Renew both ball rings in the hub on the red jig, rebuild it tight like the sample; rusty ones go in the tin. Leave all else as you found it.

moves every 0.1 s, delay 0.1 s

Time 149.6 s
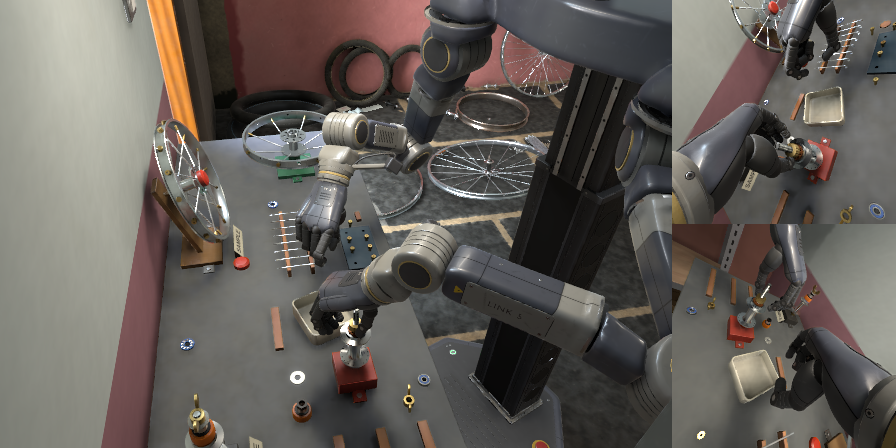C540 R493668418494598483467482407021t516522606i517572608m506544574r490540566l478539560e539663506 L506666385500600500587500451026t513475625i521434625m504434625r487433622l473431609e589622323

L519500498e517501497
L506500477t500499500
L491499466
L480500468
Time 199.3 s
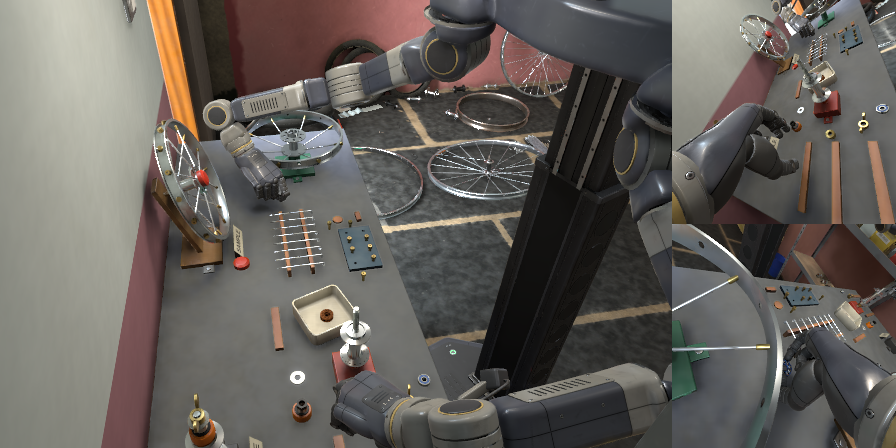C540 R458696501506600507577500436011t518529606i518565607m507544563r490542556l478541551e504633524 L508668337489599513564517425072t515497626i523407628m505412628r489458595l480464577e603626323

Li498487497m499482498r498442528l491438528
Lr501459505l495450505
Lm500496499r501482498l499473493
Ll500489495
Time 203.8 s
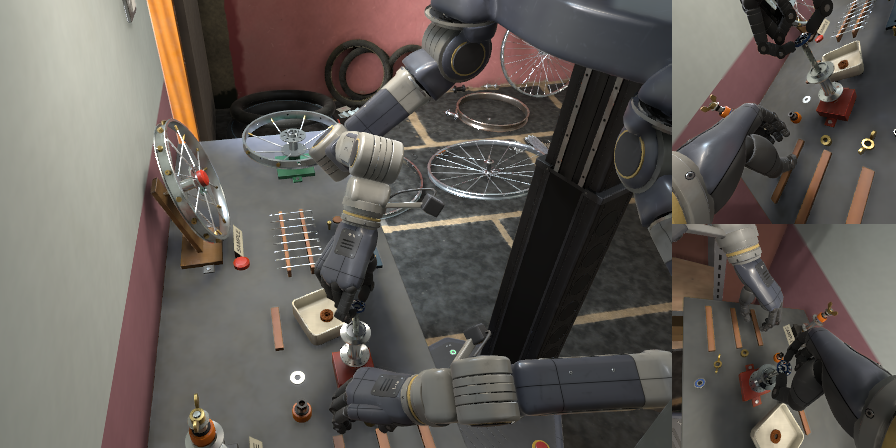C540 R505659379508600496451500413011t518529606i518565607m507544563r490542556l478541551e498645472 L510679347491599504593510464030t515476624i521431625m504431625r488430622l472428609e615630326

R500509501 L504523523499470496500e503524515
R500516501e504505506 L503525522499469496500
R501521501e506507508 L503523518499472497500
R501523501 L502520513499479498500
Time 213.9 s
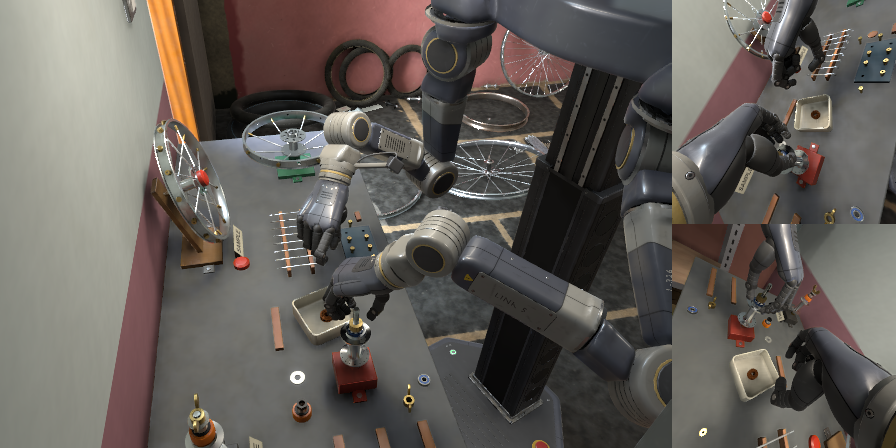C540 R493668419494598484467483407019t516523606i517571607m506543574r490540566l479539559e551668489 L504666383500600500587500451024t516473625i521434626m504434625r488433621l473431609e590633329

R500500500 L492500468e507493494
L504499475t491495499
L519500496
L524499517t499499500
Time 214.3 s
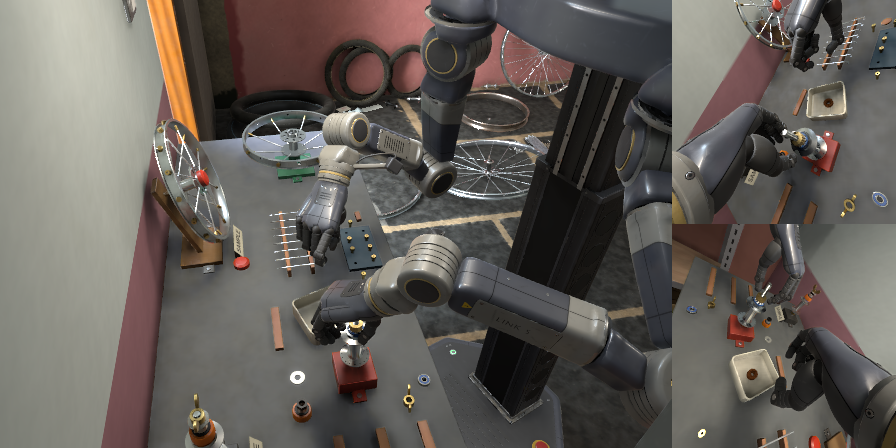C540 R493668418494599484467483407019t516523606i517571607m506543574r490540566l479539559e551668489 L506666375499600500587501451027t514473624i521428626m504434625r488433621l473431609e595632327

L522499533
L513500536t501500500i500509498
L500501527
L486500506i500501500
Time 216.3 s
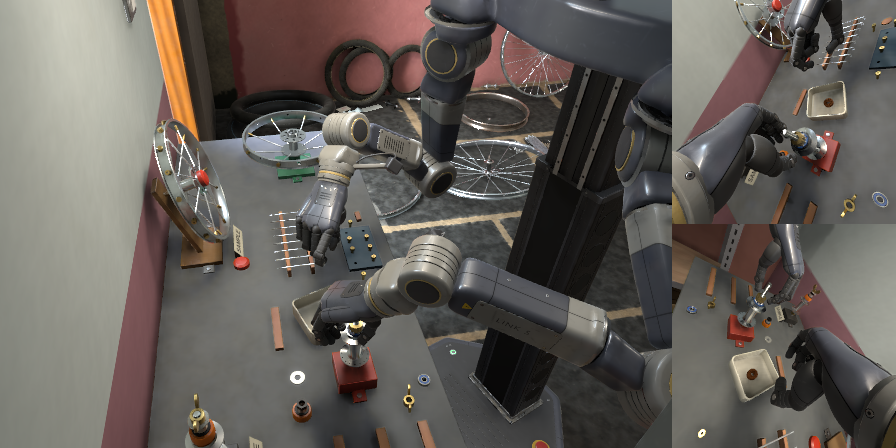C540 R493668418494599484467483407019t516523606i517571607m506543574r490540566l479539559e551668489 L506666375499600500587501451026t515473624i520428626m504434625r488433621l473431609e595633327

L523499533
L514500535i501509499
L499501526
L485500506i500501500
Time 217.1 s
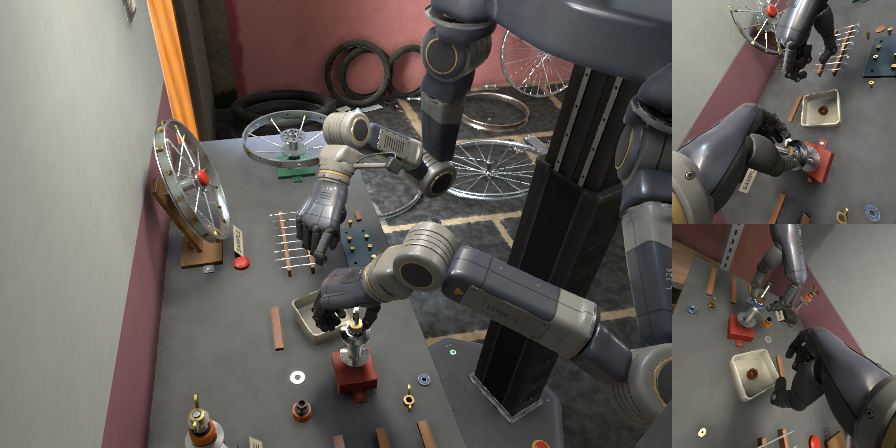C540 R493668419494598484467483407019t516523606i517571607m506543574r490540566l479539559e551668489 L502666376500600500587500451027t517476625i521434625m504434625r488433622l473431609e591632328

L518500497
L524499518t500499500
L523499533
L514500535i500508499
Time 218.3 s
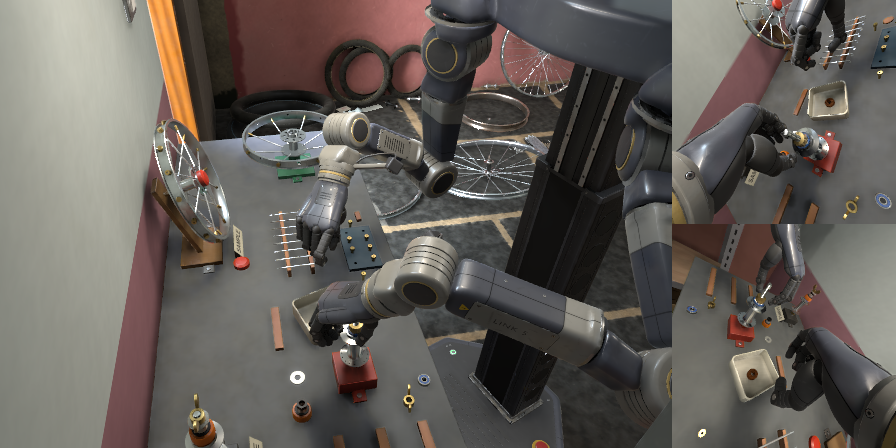C540 R493668418494599484467483407019t516523606i517571607m506543574r490540566l479539559e551668489 L502666373500600501587500451023t514473624i521434625m504434625r488433622l473431609e593632328

hold
Lt501500500
hold
L503500501
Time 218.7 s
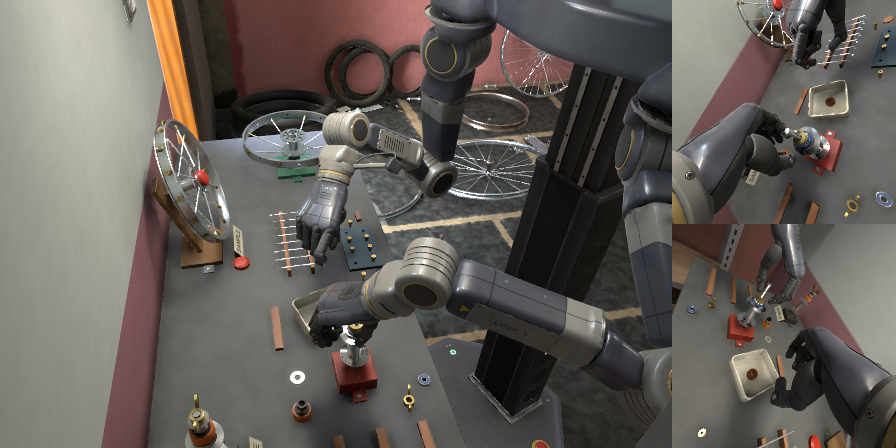C540 R493668419494598484467483407019t516523606i517571607m506543574r490540566l479539559e551668489 L502666373500600500587500451023t515472624i521434625m504434625r488433622l473431609e593632328

L513500507
L523500514e514504500
L523499526
L519500536
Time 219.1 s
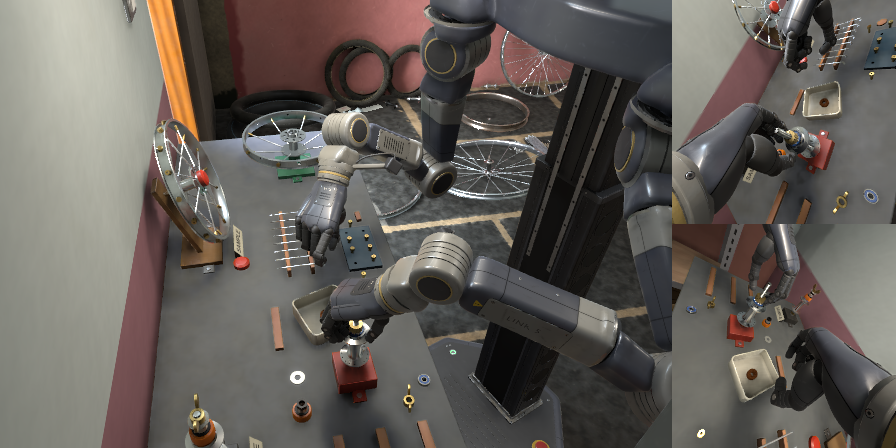C540 R493668419494599484467483407019t516523606i517571607m506543574r490540566l479539559e551668489 L508666378499600500587501451028t515472624i521427627m503430626r488433622l473431609e597634328

L507501532i500508498
L492500517i500502500m501505499
L480500494m500501500
L476500476i500499500
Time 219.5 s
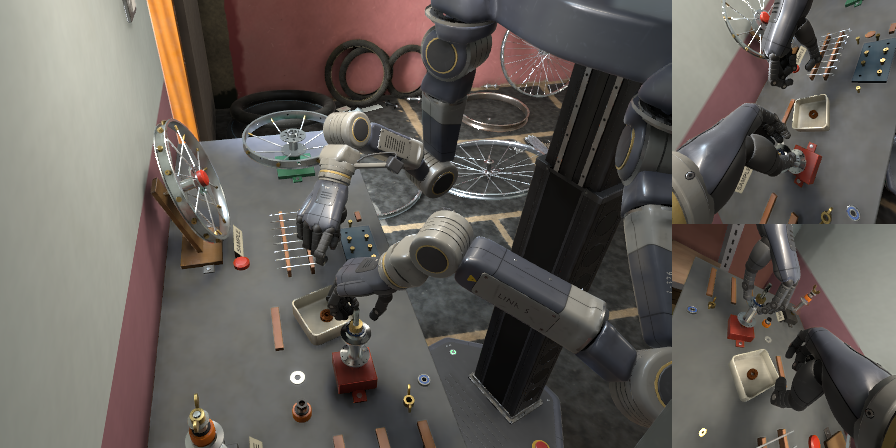C540 R493668419494598484467483407019t516523606i517571607m506543574r490540566l479539559e551668489 L506666385500600500587500451023t515472624i521434626m504434625r488433622l473431609e591634330

L485500468
L497499469e511495494
L511500485t492494499e516498495
L523500507
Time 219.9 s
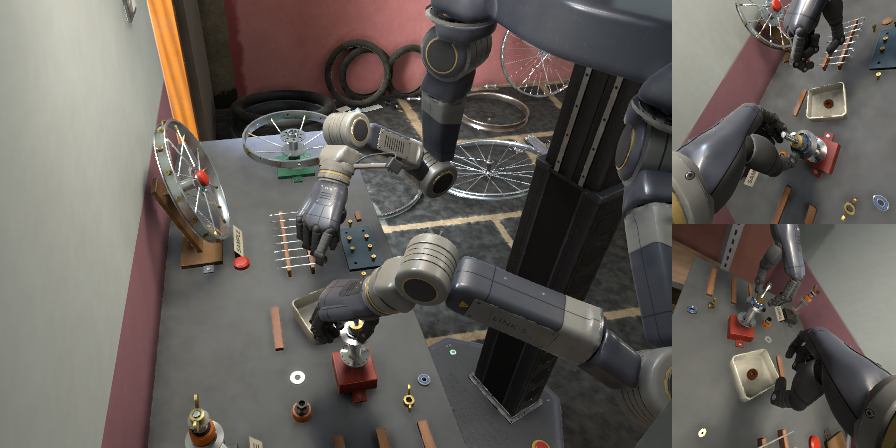C540 R493668418494599484467483407019t516523606i517571607m506543574r490540566l479539559e551668489 L504667374500600500587500451024t515473625i521434625m504434625r488433622l473431609e594632328

L524499526t500499500
L520500538t501500500
L507500533i500509499
L492500518i500502500m501506498
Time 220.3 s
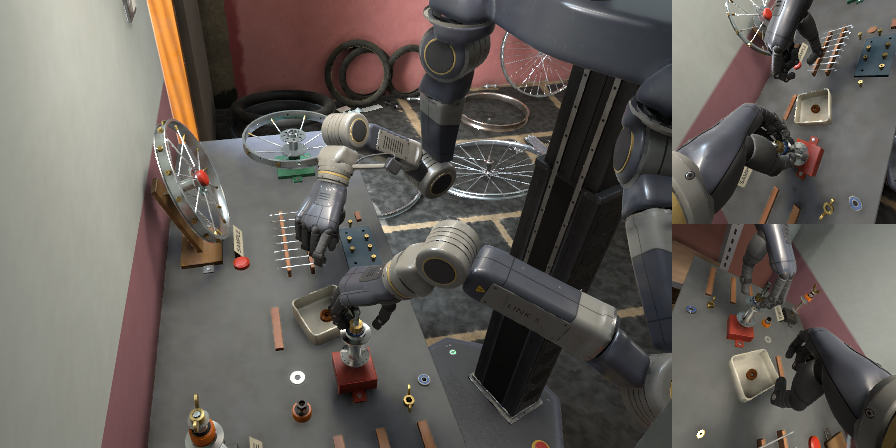C540 R493668419494599484467483407019t516523606i517571607m506543574r490540566l479539559e551668489 L510667385500600500587500451024t515472624i521434625m504433626r487431622l473431609e594635329

L480500494m500501500
L477500475
L485500468
L495499468t494499500e509494494
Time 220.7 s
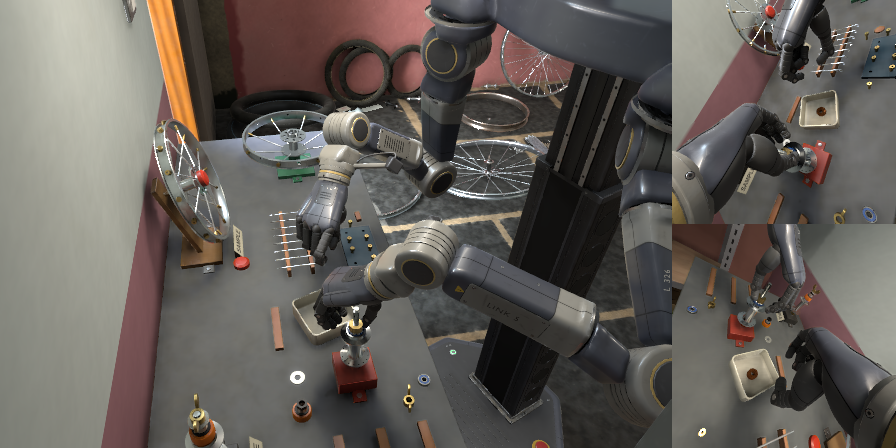C540 R493668419494598484467483407019t516523606i517571607m506543574r490540566l479539559e551668489 L502667377500600500587500451027t519476625i521434625m504434626r488433622l473431609e591634329

L499499478t490494499
Lt497498499
Lt500499500
Lt501500500
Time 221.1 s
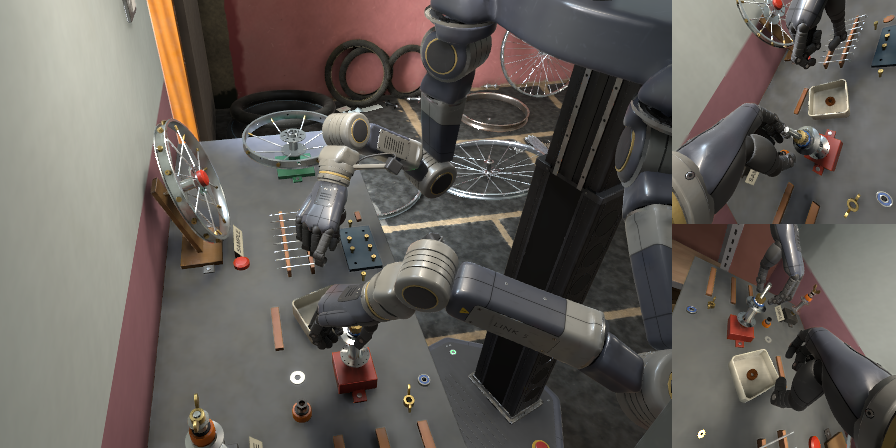C540 R493668419494599484467483407019t516523606i517571607m506543574r490540566l479539559e551668489 L502667373500600500587500451023t514472624i521434625m504434626r488433622l473431609e593632328

hold
L501500500
L502500502500496500500t500501500i500499500m500499500r500499500l500499500
L506500508500489500500
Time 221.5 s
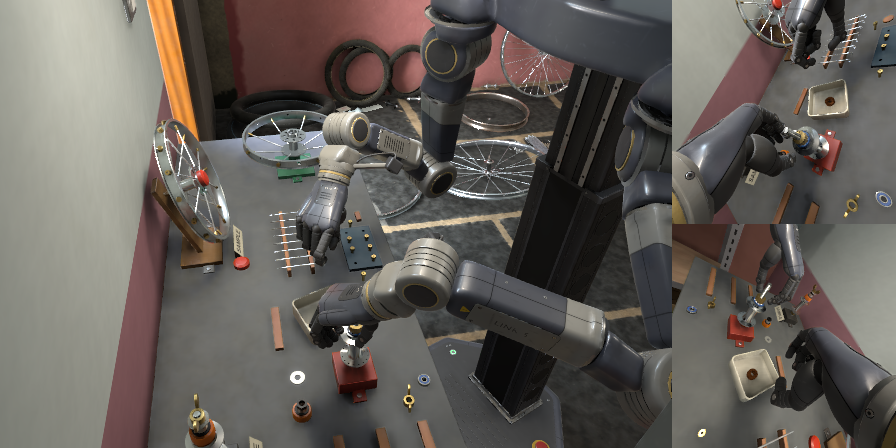C540 R493668419494599484467483407019t516523606i517571607m506543574r490540566l479539559e551668489 L502667373500600500588500453024t515473624i521434625m504434626r488433622l473431609e593633328

L508500512499485500500
L508499513499483500500
L507499511500486500500t501495500i500505500m500506500r500505500l500505500
hold
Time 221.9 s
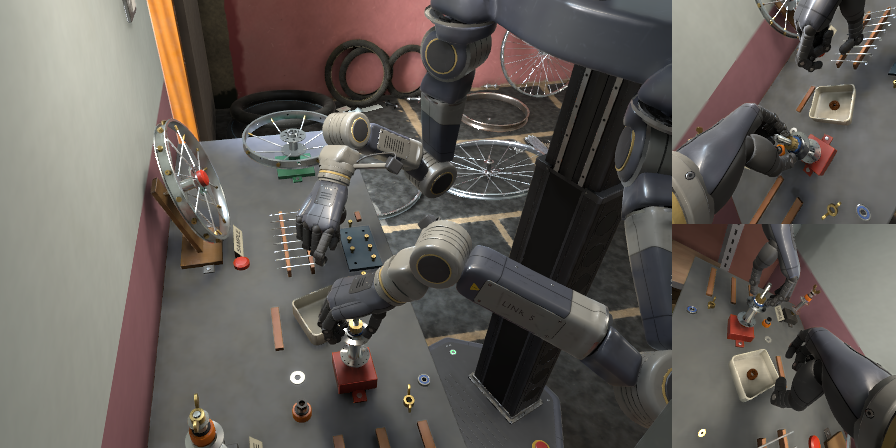C540 R493668419494598484467483407019t516523606i517571607m506543574r490540566l479539559e551668489 L506667378500600500597500475020t515471624i521435626m504436626r488435622l473433609e594636330

Lt500495500i500503500m500506500r500505500l500505500
Lt500496500i500500499m500506500r500505500l500505500
Lt500501500m500506500r500505500l500505500
Lm500506500r500505500l500505500
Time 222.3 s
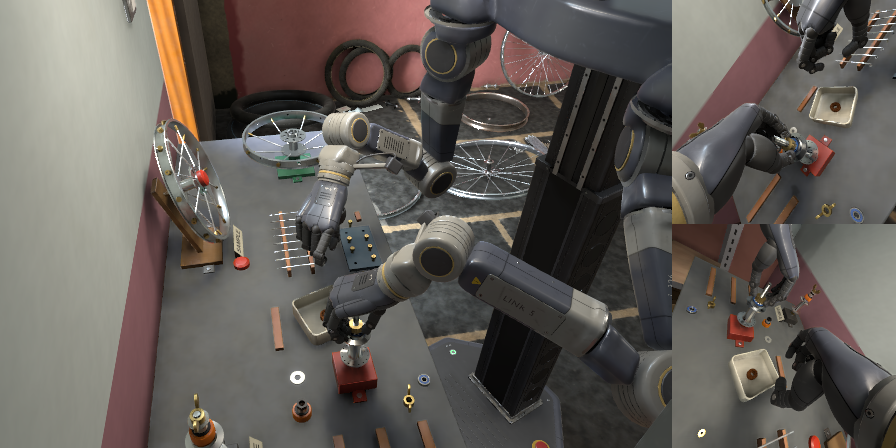C540 R493668419494599484467483407019t516523606i517571607m506543574r490540566l479539559e551668489 L506667378500600500597500475016t515469625i521434625m504441626r488440622l473439609e594636330

Lt501487496i500508498m500503498r500504500
Lt502476492i499513497m501505497l500502500
Lt503472489i499515496m501506496
Lt502478491i499513496
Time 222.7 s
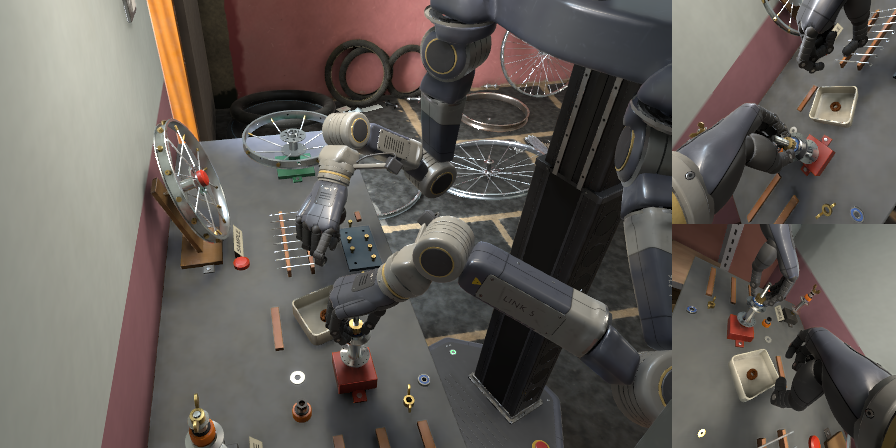C540 R493668419494599484467483407019t516523606i517571607m506543574r490540566l479539559e551668489 L506667378500600500597500475012t515466624i521435625m504442626r488444622l473442609e594636330

L500499502500506500500t502476491i499516495m501508496l500501500
L500499502500518500500t502474489i499518494m501509496e499489493
L500499502500526500500t503471487i499519493m501509495
L500499503500529500500t502469486i500520493
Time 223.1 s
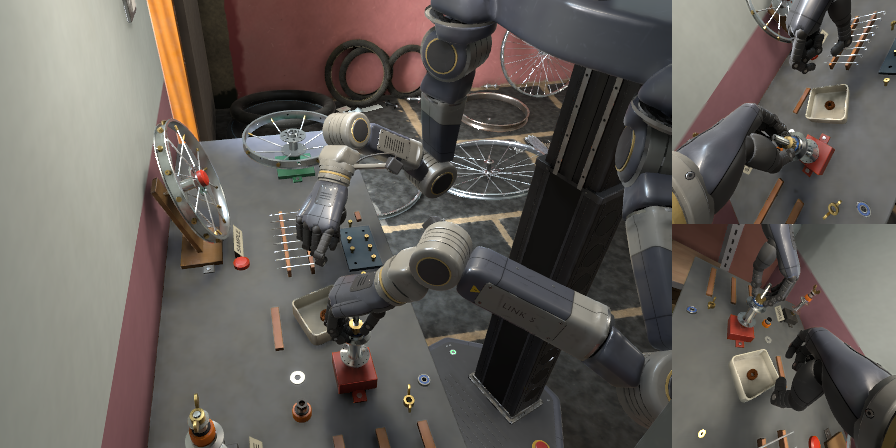C540 R493668418494599484467483407019t516523606i517571607m506543574r490540566l479539559e551668489 L505667377500600499586500450009t515464623i520435625m504446624r488444622l472443609e594633328

L501499504501530500500t504470486i500522492r500501500l500501500
L501499505501530500500m500504499
L501499505500529500500
L501499505500529500500i499523491m500501500r500501500
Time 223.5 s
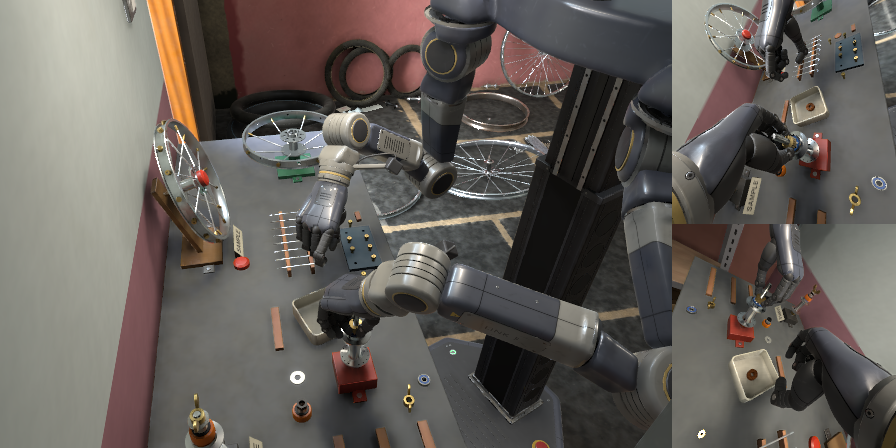C540 R493668418494599484467483407019t516523606i517571607m506543574r490540566l479539559e551668489 L505667377500600500562500421007t516465624i521435626m504449623r488445622l472444609e589630327

L502499505500530499500
L502500505500530499500e475489503
L502499505500524500500t500470486m500499501
L504499505500513500500
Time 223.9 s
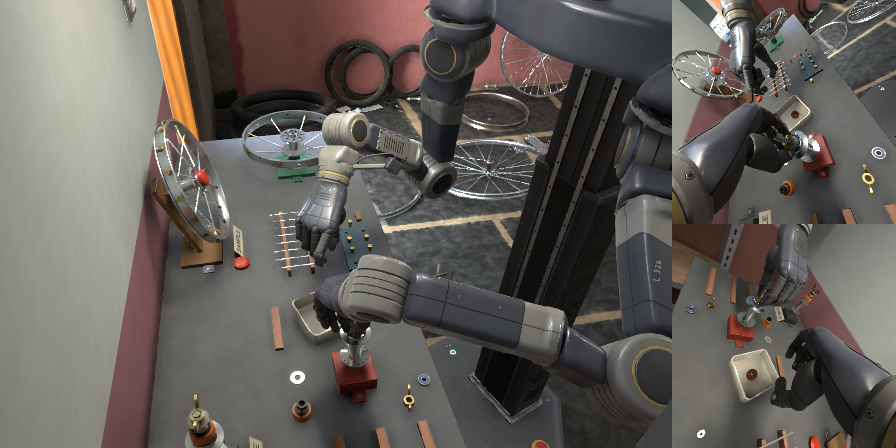C540 R493668418494599484467483407019t516523606i517571607m506543574r490540566l479539559e551668489 L504667378499600500525500403007t515464623i522435626m504449623r488446622l472444609e580626328

hold
Lm500504497
hold
Lt502485495i499512497m500502499
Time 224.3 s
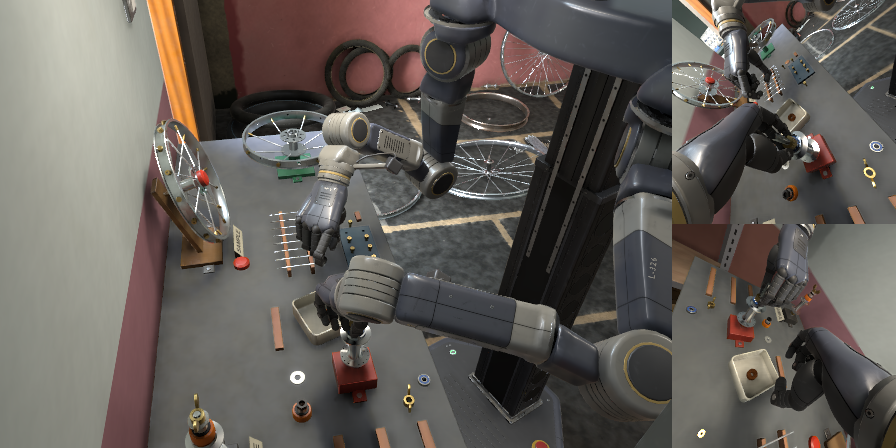C540 R493668418494599484467483407019t516523606i517571607m506543574r490540566l479539559e551668489 L504667378499600500524500403006t514464623i522435626m504450622r488446622l472444609e580626329

Lt501500500i499500500m500499501
Lt501501500i499498500m500497501r500498500l500498500
Lt501502500i500497500m500496501r500497500l500497500
Lt501502500i500496500m500495501r500495500l500495500
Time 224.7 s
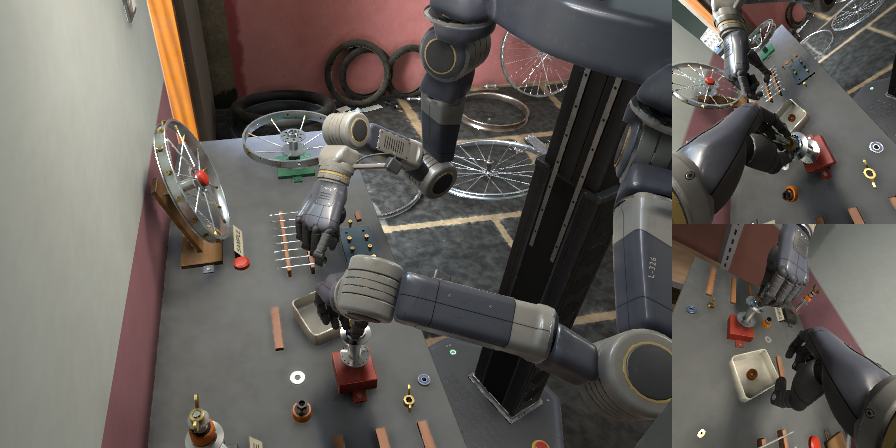C540 R493668419494599484467483407019t516523606i517571607m506543574r490540566l479539559e551668489 L504667378499600500523500403013t514468624i522432626m504448623r488444622l472441609e580626329

Lt501506500i500494500m500488501r500490500l501492500
Lt501506500i499498500m500485501r500490500l500492500
Li499502500m501484501l500492500
Lt500501500i500505500m500494501
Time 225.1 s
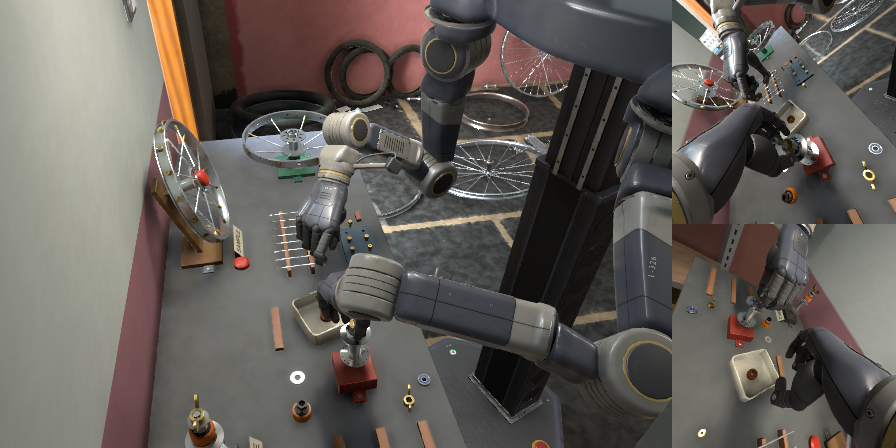C540 R493668419494598484467483407019t516523606i517571607m506543574r490540566l479539559e551668489 L505667379500600500523500403028t515474624i521430626m504431625r488433622l473432609e580626329

Lm500500501l500498500
L500500500500495500500
L501500500500486500500
L502499500500474500500
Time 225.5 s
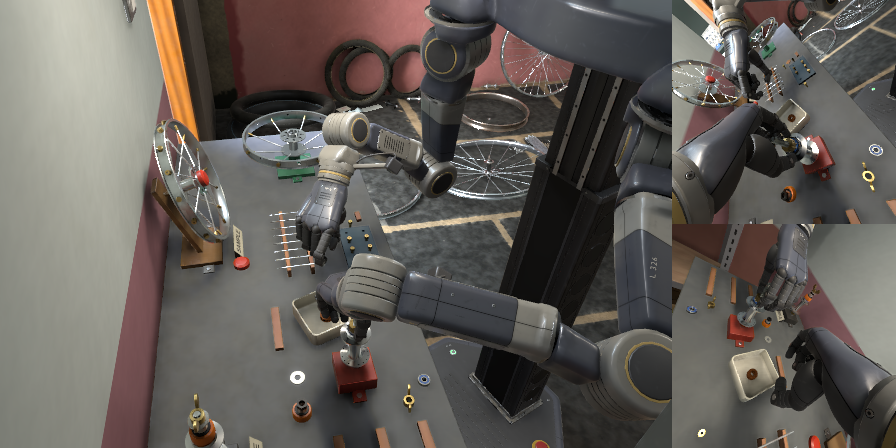C540 R493668419494599484467483407019t516523606i517571607m506543574r490540566l479539559e551668489 L505667378500600500537500407025t515473624i521433626m504433625r488433622l473431609e582627328

L502499500500461500500e527507495
L502499500500453500500
L502499501500452500500
L501498501500457500500
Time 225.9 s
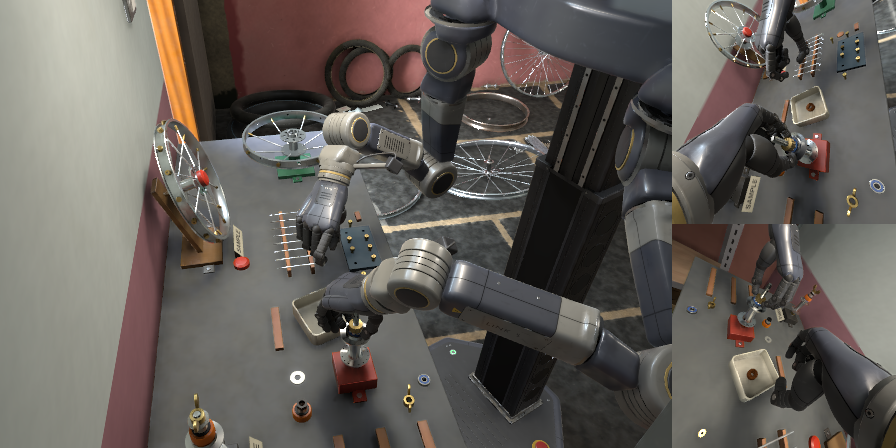C540 R493668419494599484467483407019t516523606i517571607m506543574r490540566l479539559e551668489 L506667378500600500583500444025t515473624i521433626m504433625r488433622l473431609e593631327

L500498500500467500500
L500499500500479500500t500496501i500507500m500505500r500505500l500505500
L501500501500491500500
L501500501t500495500i500507499m500505500r500505500l500505500
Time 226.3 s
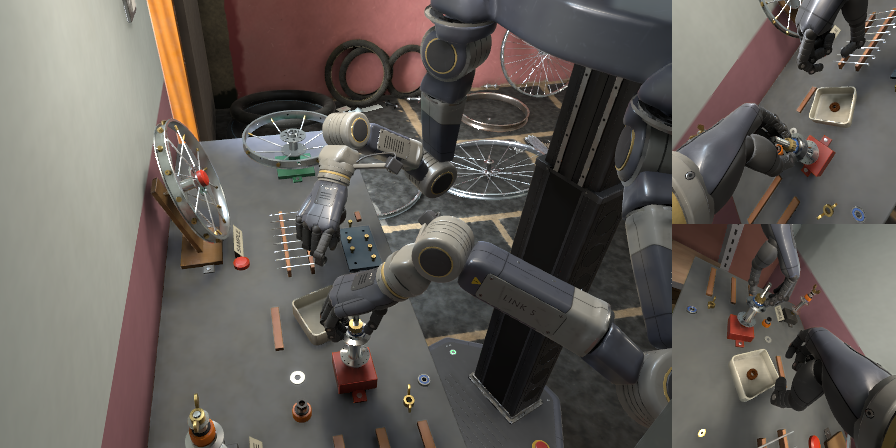C540 R493668419494599484467483407019t516523606i517571607m506543574r490540566l479539559e551668489 L505666378500600500597500475018t515471625i522437626m504437625r488437622l473435609e594634329

L501500500500500500500t500494500i499502499m500505500r500505500l500505500
Lt500499499m500505500r500505500l500505500
Lm500505500r500505500l500505500
Lm500506499r500505500l500505500
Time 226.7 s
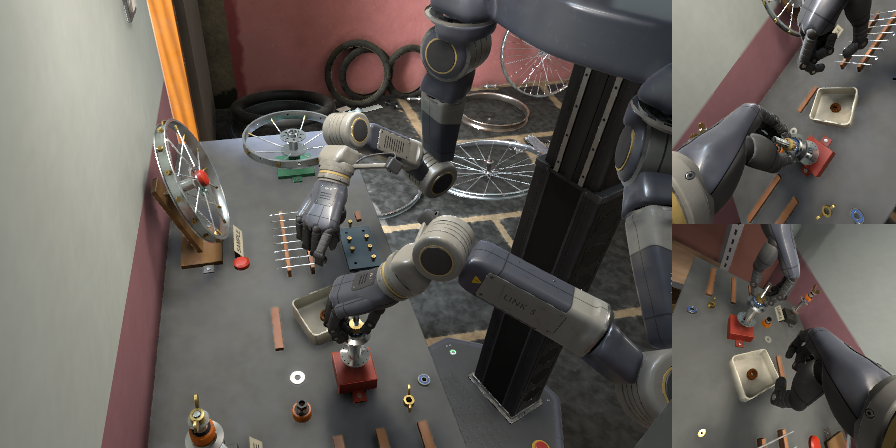C540 R493668419494599484467483407019t516523606i517571607m506543574r490540566l479539559e551668489 L505666378500600500597500475016t515470625i521436626m504441626r488442622l472440609e594634329

Lt501486497i500508498m500502499r500503500l500503500
Lt503473491i500514495m500504497
Lt503468488i499517494m500506496
L501499501500505500500t503475491i499515495m500506497
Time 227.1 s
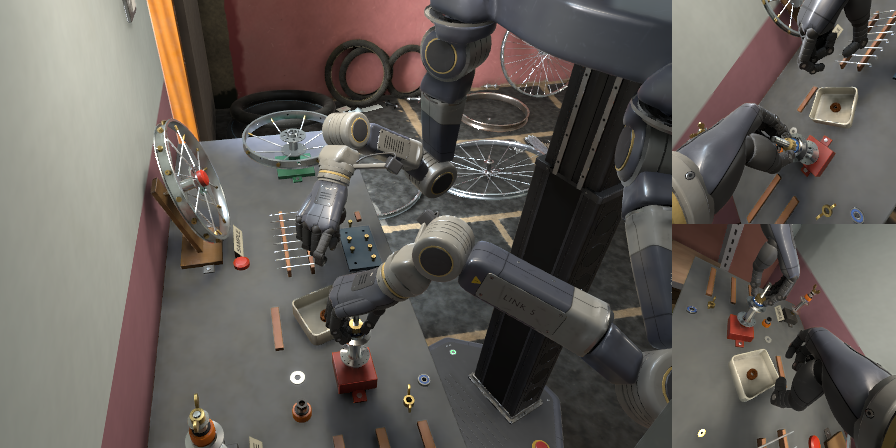C540 R493668419494599484467483407019t516523606i517571607m506543574r490540566l479539559e551668489 L506667378500600500596500474011t514466624i521436626m503442625r488445622l472443609e594634329

L500500501500517500500t503477491
L500500502500526500500
L500499502500528500500t502476490i499517494
L500500503500529500500t501473488i499520492
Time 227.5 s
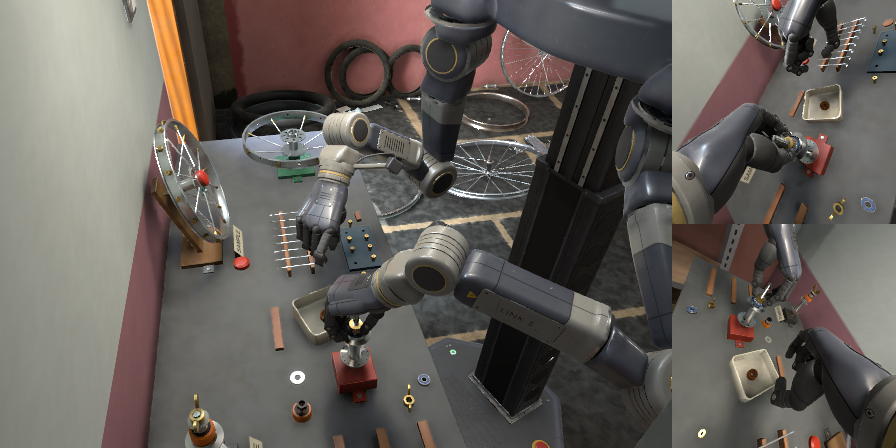C540 R493668418494599484467483407019t516523606i517571607m506543574r490540566l479539559e551668489 L505667378500600500581500441011t519466624i521435626m503444624r488445622l472443609e593631327

L500500503500529500500t499470486i499522491m501505497e487490497
L500499504500529500500t497469486i499524491
L500499504500530500500
L501499504500530500500t493470486
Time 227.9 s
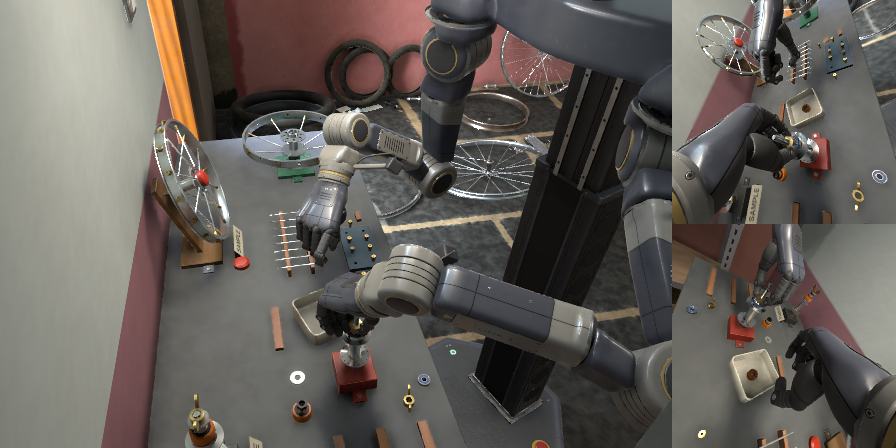C540 R493668418494599484467483407019t516523606i517571607m506543574r490540566l479539559e551668489 L505667378500600500549500413008t524464624i522435626m504447623r488445622l472443609e587627326

L501499504500529500500
L501499505500524500500t491470486i498525490m501500500
L502499505500513500500
hold
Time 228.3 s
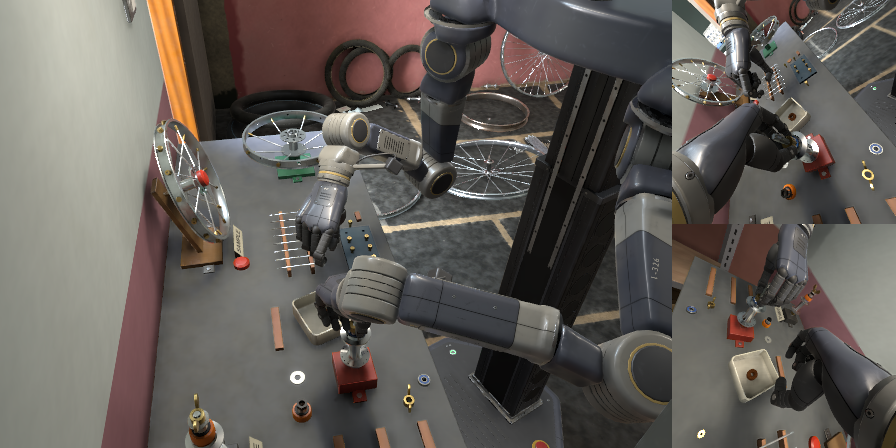C540 R493668418494599484467483407019t516523606i517571607m506543574r490540566l479539559e551668489 L505667378499600500524500403008t521464624i522435626m504448622r488445622l472443609e580626328

Lt492471486i498526490m500499501
hold
Lt495483494i500515496
Lt500498500i501501500m501500500
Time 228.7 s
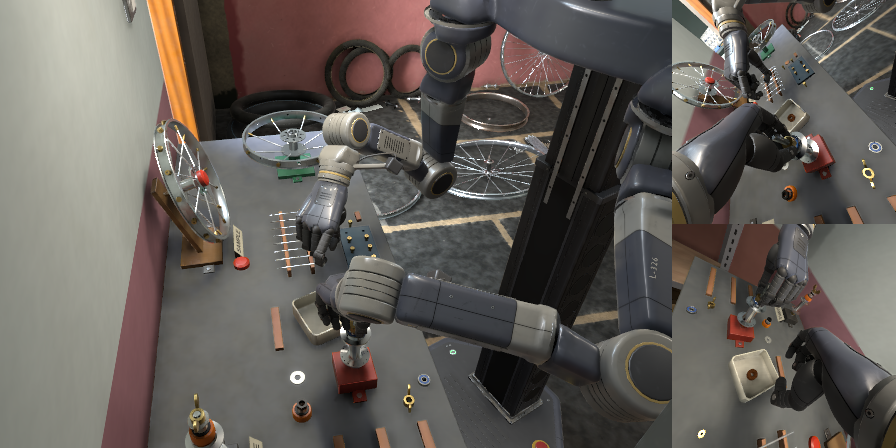C540 R493668418494599484467483407019t516523606i517571607m506543574r490540566l479539559e551668489 L505667378499600500524500403009t521465624i521434627m504448623r488445622l472443609e580626328

Lt500501500i501499500m500499500r500498500l500498500
L502499504t499502500i500497500m500497500r500497500l500497500
Lt498502499i500496500m500495500r500495500l500495500
Lt497505500i500494500m500488501r500490500l499490500
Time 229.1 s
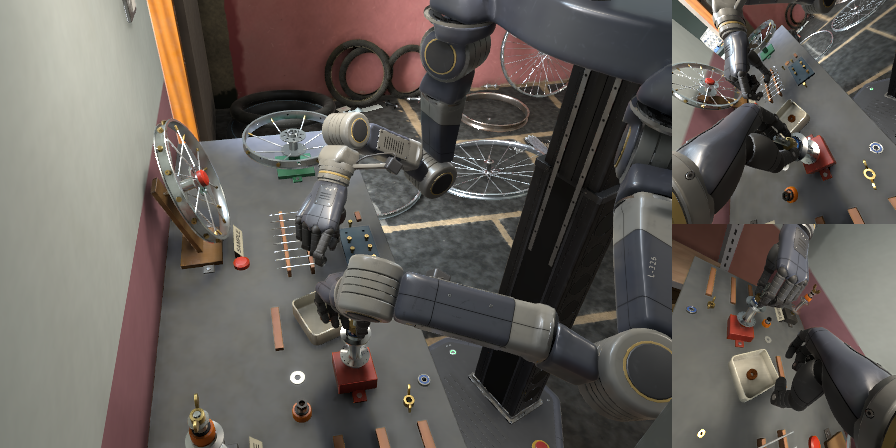C540 R493668419494599484467483407019t516523606i517571607m506543574r490540566l479539559e551668489 L504666378500600500523500403015t523469625i522431627m504446623r488442622l472440609e579626328

Lt494505499i500499499m500486501r500490500l500492500
Lt493505500i500503499m500486502l500493500
Lt495502500m500495502
Lt498500500m500500501
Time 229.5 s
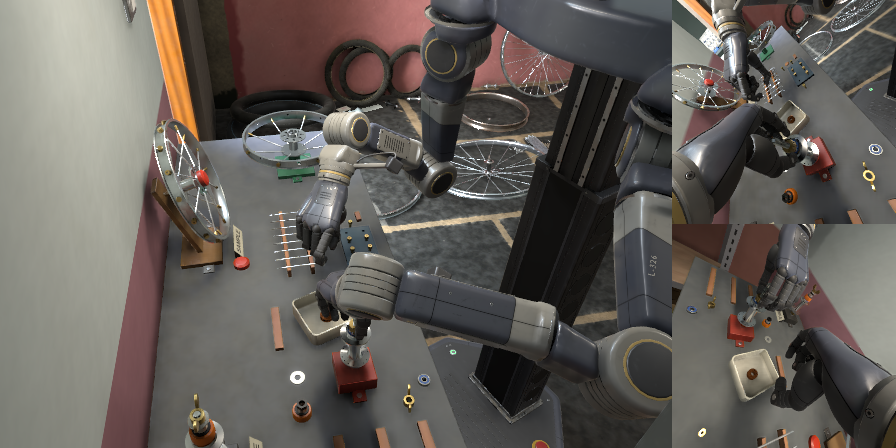C540 R493668419494598484467483407019t516523606i517571607m506543574r490540566l479539559e551668489 L505666379500600500523500403028t515475624i522432626m504431625r488433622l472431609e579626328

L501496500e498494498
L501487500t500499500
L501476500
L500467500
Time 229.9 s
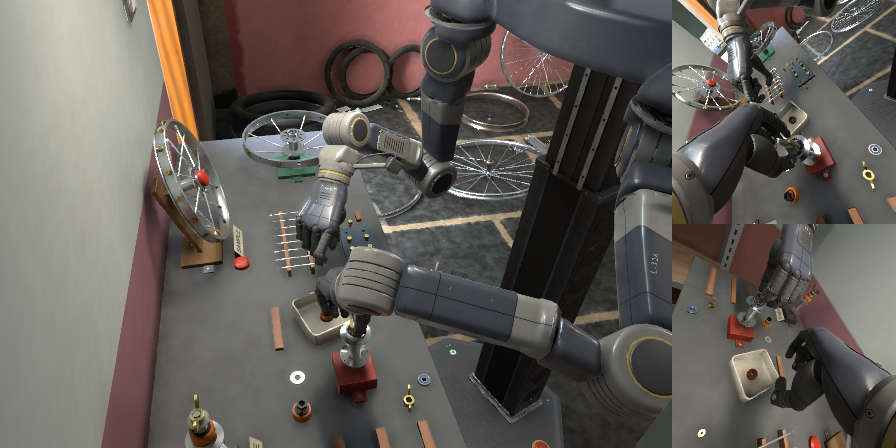C540 R493668419494599484467483407019t516523606i517571607m506543574r490540566l479539559e551668489 L505661378500600500524500403026t515474624i522433626m504433625r488432622l472430609e579622327

L495477495500496500500t500507500i499493500m500493500r500493500l500493500
L483509485500488500500
L473536476500482500500e500511505
L470547472500480500500i500498500e498514507
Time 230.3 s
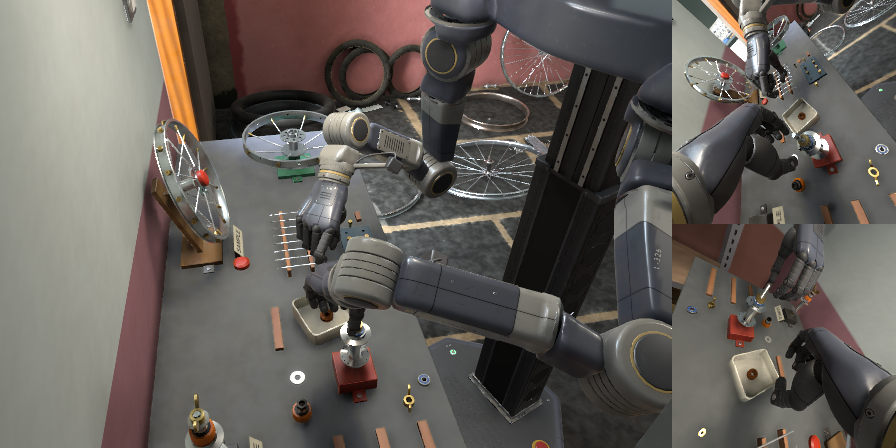C540 R493668419494598484467483407019t516523606i517571607m506543574r490540566l479539559e551668489 L496665371500600500542500409039t515480624i521426626m504426625r488426622l472424609e578622328

L470548473500480500500e497515509
L473546476500482500500
L479540480499485501500
L487530488499490501500
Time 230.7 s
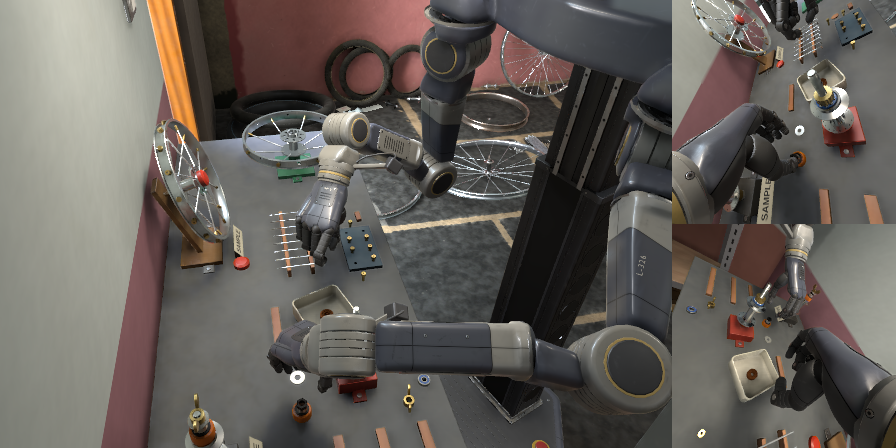C540 R493668419494599484467483407019t516523606i517571607m506543574r490540566l479539559e551668489 L486682362501600501561500421040t515481624i521425626m504426625r488425622l472424609e576629332

L494518494499495501500
L498507498
hold
L501499501500500500500
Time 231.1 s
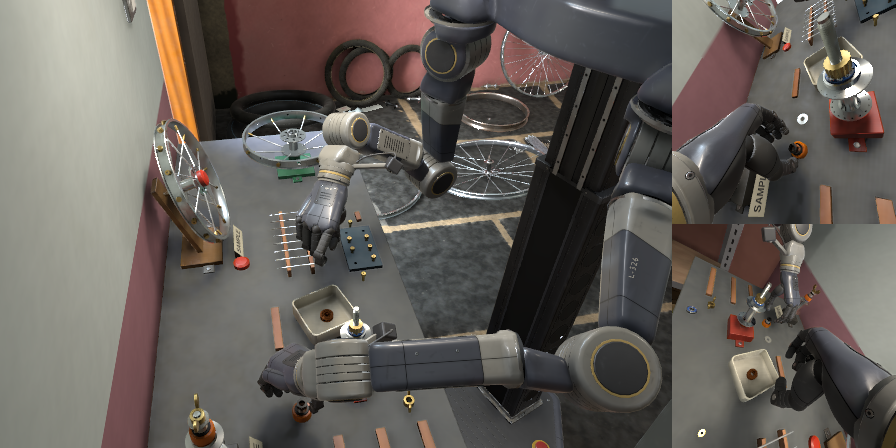C540 R493668419494598484467483407019t516523606i517571607m506543574r490540566l479539559e551668489 L484687360500600500565500424040t515481624i521425626m504426625r488425622l472424609e575631333

hold
L501503501
L500509501
L500515501
L501518501
L501519502e497505505
